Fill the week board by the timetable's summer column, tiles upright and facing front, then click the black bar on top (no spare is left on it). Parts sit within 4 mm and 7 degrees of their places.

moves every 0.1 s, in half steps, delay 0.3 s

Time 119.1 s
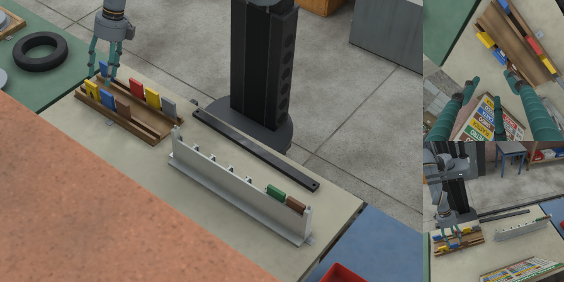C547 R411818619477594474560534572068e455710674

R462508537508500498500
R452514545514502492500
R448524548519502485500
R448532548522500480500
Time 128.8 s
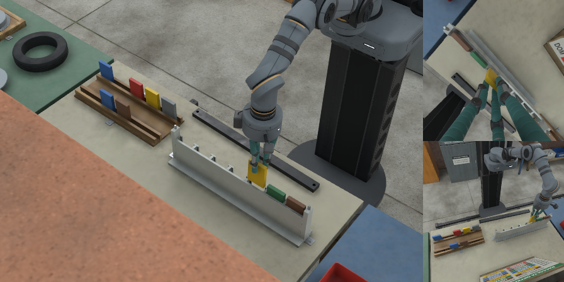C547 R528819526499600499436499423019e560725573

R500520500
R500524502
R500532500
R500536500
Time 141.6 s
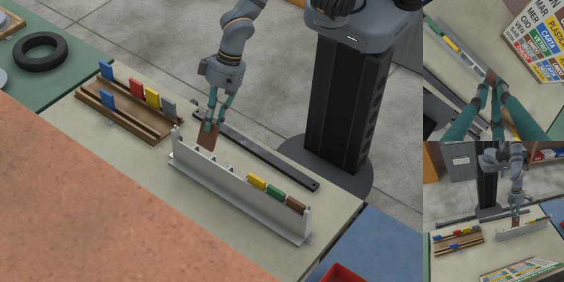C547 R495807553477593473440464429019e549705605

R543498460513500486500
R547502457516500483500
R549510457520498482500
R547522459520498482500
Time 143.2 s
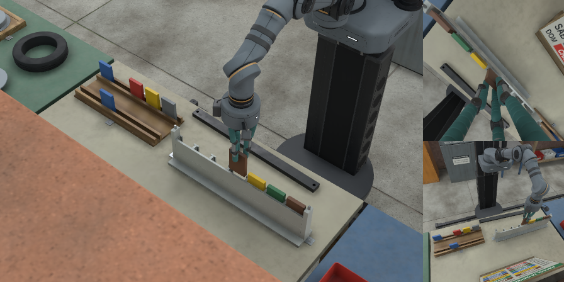C547 R515819537500600498436499423019e547725583

R502514501
R500520500
R500526500
R500532500
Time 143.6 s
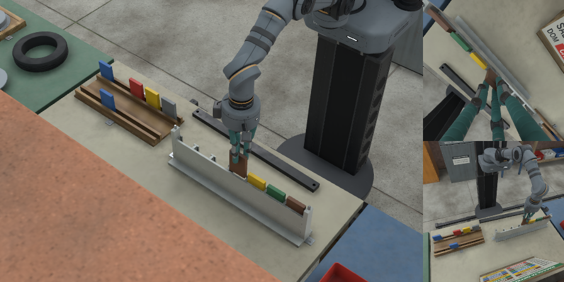C547 R515821537500600498436499423019e547726583

R500536500
R500536500
R500532500
R500526500
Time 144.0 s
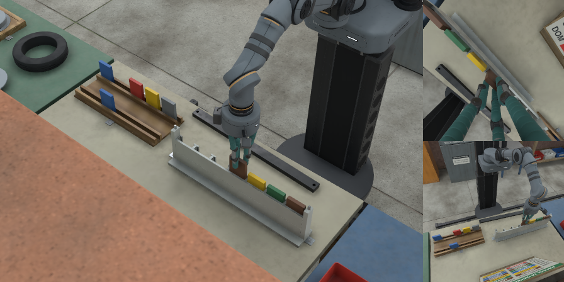C547 R515827537500600498436499423019e547728582

R500518500
R500508500
hold
hold
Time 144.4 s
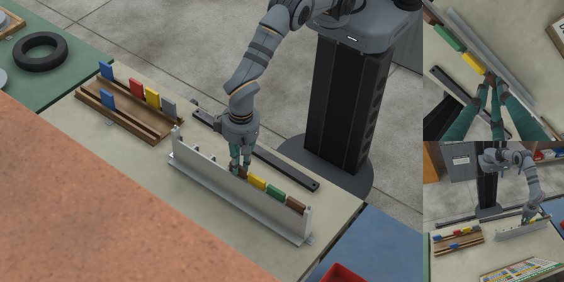C547 R515834537500600498436499423019e546732580

R502502500502500500540
R502500501502500500540
R502500501500500500540
R500494502500500500540
R500482502500500500536
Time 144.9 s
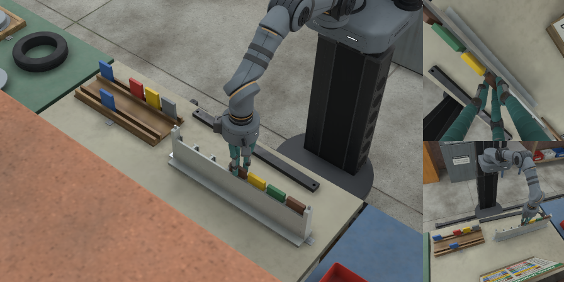C547 R515834537500600499436499423020e546733580

R498470500
R493454506496500501500
R485446512493500504500
R466454529486500510500
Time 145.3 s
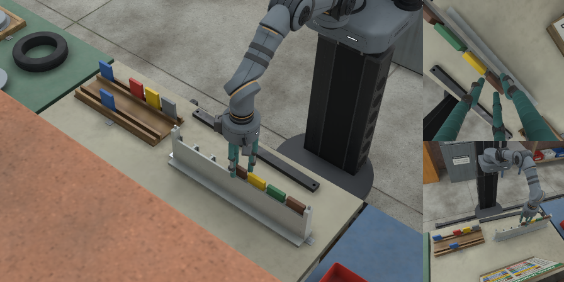C547 R515833537500600499436499423049e546731580

R451468542481500513500
R444482547477500516500
R442488548478500520500
R444492547482500519500
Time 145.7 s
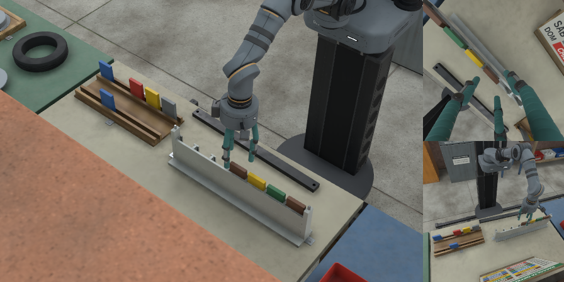C547 R511823540496600493436492423068e547722586

R446494547486502518500
R453498541493502512500
R465500532
R481500515500500502500
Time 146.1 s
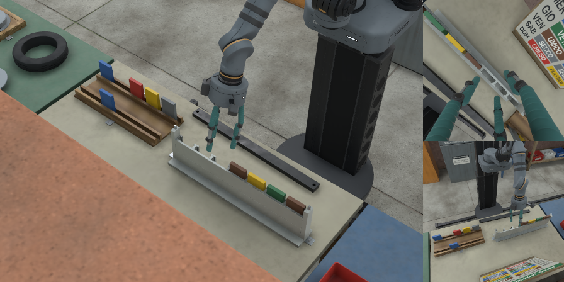C547 R499820550483596477439471426068e545712598

hold
R502500500
hold
B500499500
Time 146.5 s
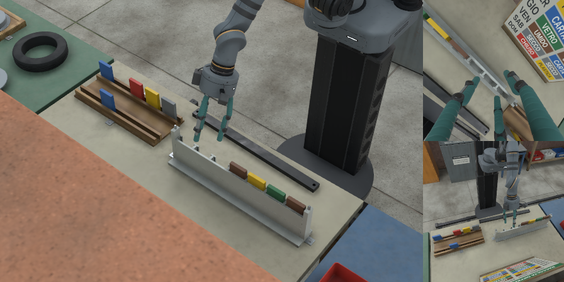C547 R491819557477594473440465428068e542710603

B500494500
B500484500
B500473500
B501463501
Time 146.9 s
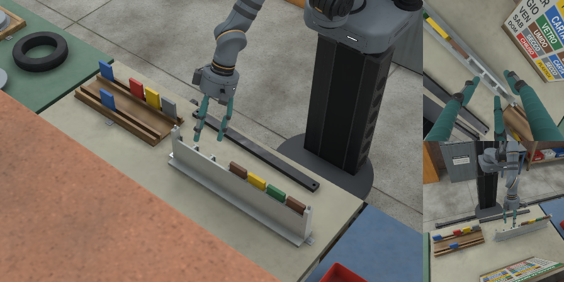C547 R491819557477594474440465428068e542710603

B501454501
B500446501
B500439500
B500435500
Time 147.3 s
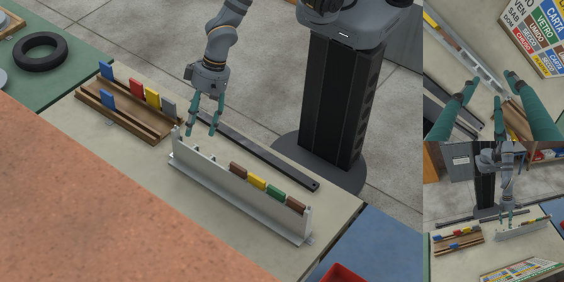C547 R483819564476594474440465428068e534710610

B500433501
B500433501
B500435501
B500440501
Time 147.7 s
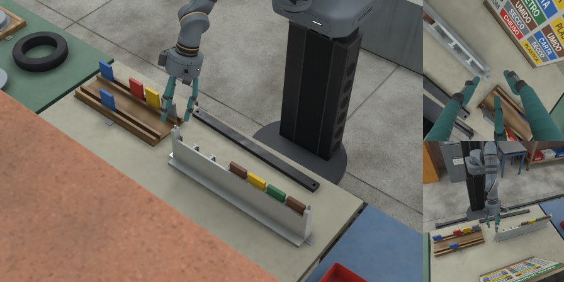C547 R464819580477594474440465428068e515710626

B500445501
B500453500
B500462500
B500472500
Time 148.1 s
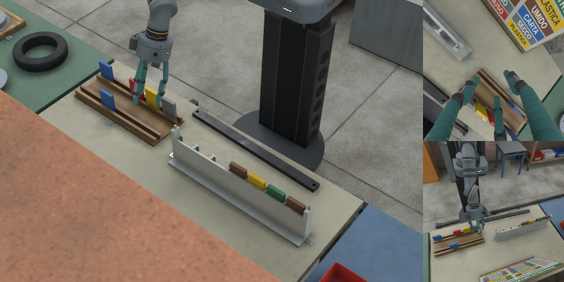C547 R442819598477594473440465428068e494710644

B500482501
B500492500
hold
hold
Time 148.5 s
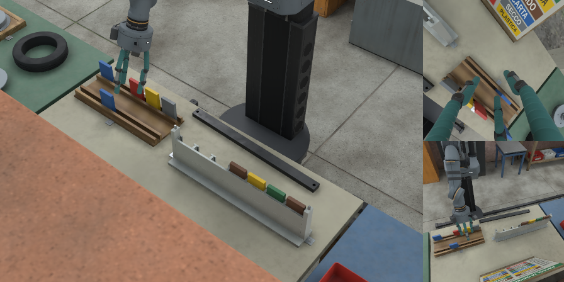C547 R429819609477594473440465428068e480710655

hold
hold
hold
hold
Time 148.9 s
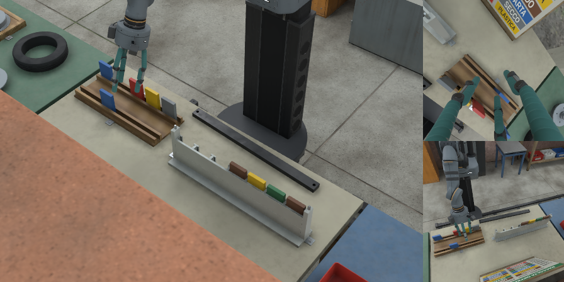C547 R428819610477594473440465428068e479710656

hold
R488500511
R475502523502500501500
R462506537506502499500
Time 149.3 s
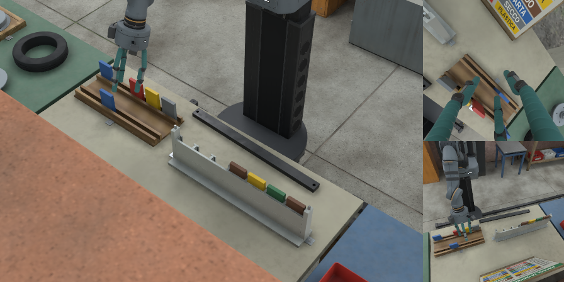C547 R428819610477594474440465428068e479710656

R454512547513502493500
R449518552517500485500
R449528552522500480500
R456540546521502478500
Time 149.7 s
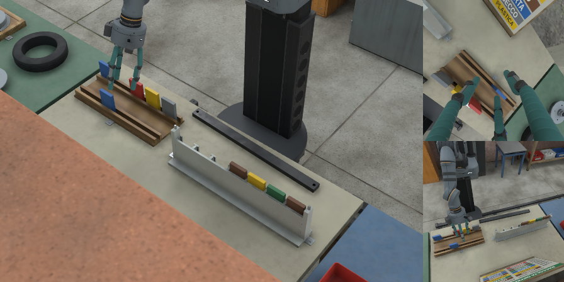C547 R423820615477594476440467427068e476711658

R466552538519502477500
R481556523516500481500
R491554513509500487500
R499538502503500495500
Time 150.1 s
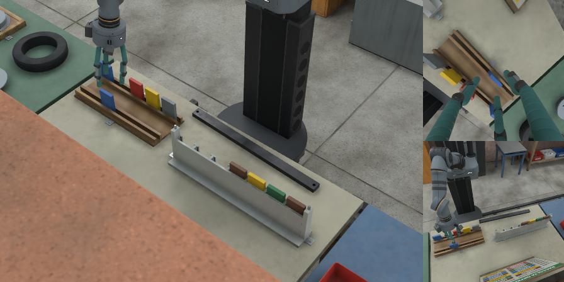C547 R413826625490599490436486424068e462721659

R498522500
R500508498
hold
R500500500
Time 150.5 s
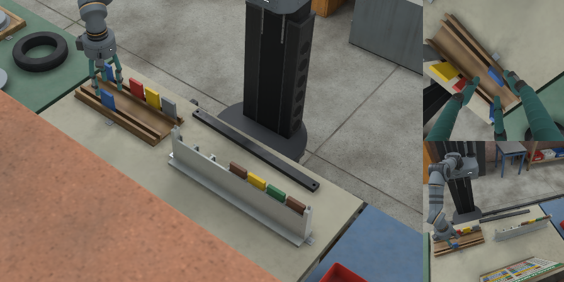C547 R410837629501600498436499424068e453734658

hold
R500502500500500500460
R497514497502500500460
R497526495502500500460
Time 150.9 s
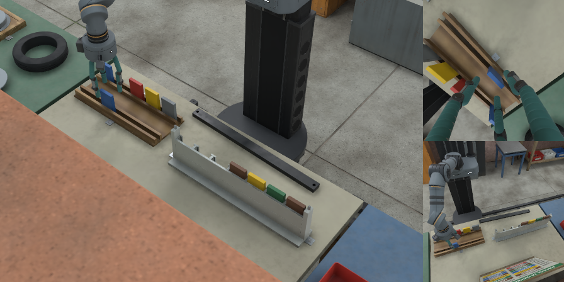C547 R410838629500600498436499423068e453735658

R497532495500500500460
R498528499498500500460
R498516500500500500465
R498506500
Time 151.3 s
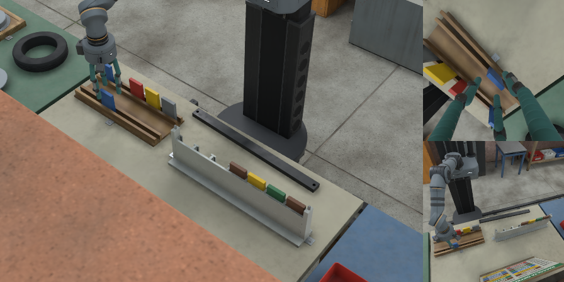C547 R410841628501600499436500423056e452738657

hold
hold
R500496500
R500486500500500500492
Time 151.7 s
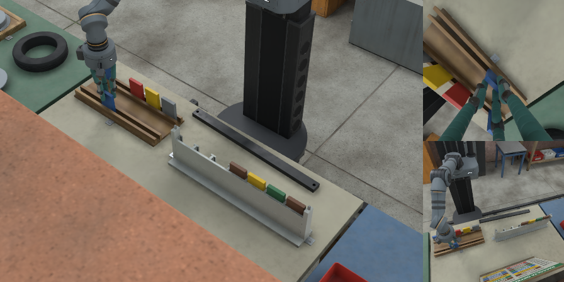C547 R409845628501600499436500423021e451741657

R500470500
R502454500499500502500
R501436498494500508500
R503426495487500516500
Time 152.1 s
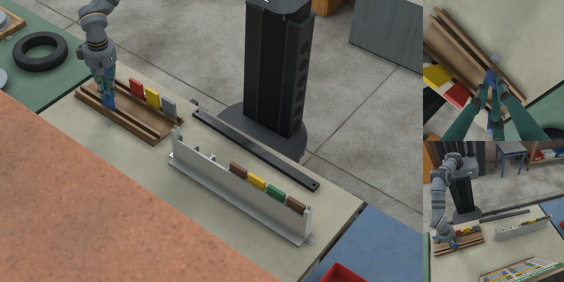C547 R409843628501600499436499423019e451740657

R508424490483500521500
R514428484481500523504
R523434476483500523500
R531438467482500519500
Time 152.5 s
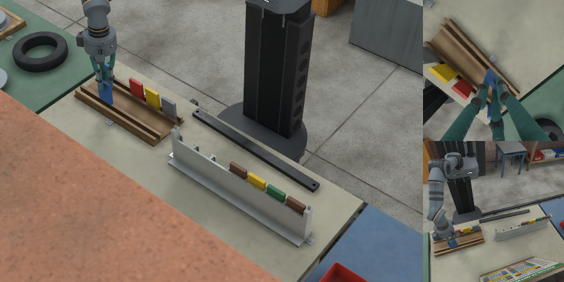C547 R409831627494600493436491424019e457727659

R543442458486500512500
R554450451491498504500
R560466445496498499500
R560480443497500495500
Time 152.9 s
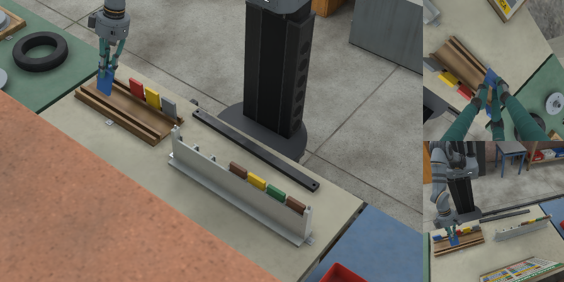C547 R414816622477595479439469427019e471711663

R548492455497500497500
R535496468497498497500
R519498485
hold
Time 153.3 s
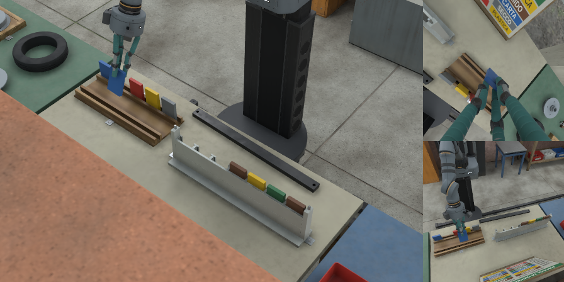C547 R426808611476594474440465428019e482705660

hold
hold
B500503500
R500500500 B500512500
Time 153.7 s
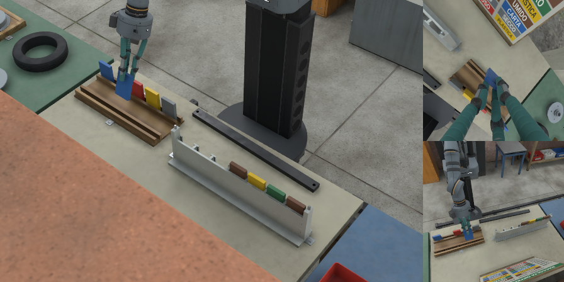C547 R431807607478594473440465428019e485705658

R501500498499500502500 B500524500
B500536500
R507500496 B500546500
B500555500
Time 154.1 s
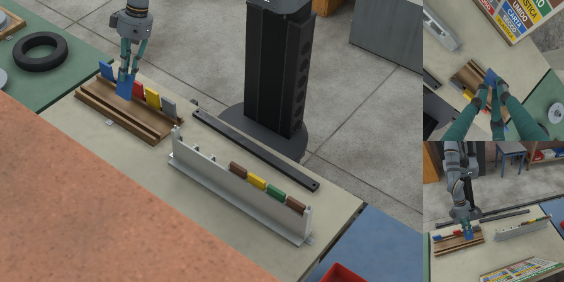C547 R432807606478594473440465428019e486705657

B500560500
B500564500
B500564500
B500561500
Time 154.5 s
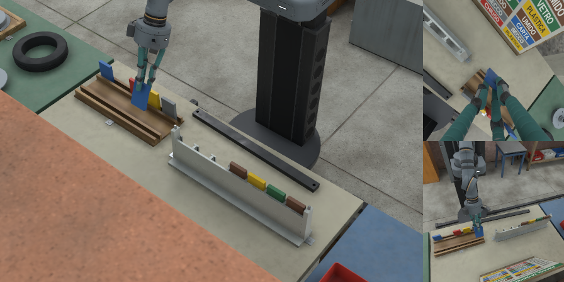C547 R447807594477593472440464428019e501705645

B500556500
B500550500
B500541500
B500530500
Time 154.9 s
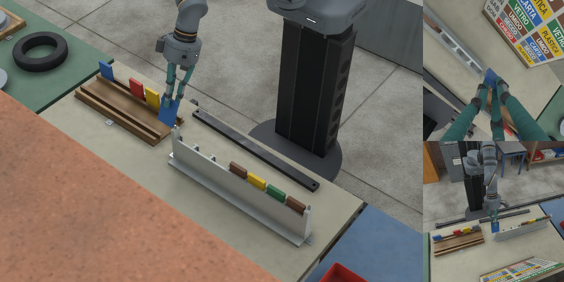C547 R469807576477593473440464428019e522705627

B500518500
R495500503500500498500
hold
hold
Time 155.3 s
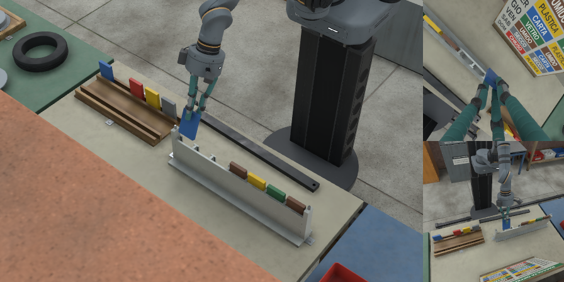C547 R483807564477593473440464428019e537705615

hold
hold
hold
hold
